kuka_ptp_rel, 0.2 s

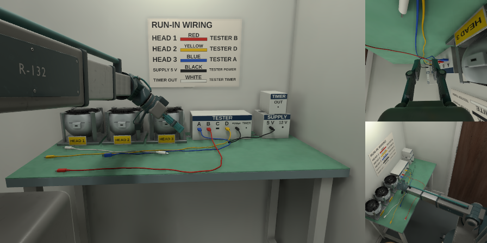R joints 7 83 138 138 -47 -69 79, 819 -254 91, 19 -71 -68, 97 26 0, 27. Torso joints 591. Base. Camera -69 -225 313, 97 -5 -22, -5 -100 -1

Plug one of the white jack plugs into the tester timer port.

PTP_REL {A1 -1.71, A2 -0.02, A3 6.1, A4 6.0, A5 -0.05, A6 -6.85, A7 6.47}
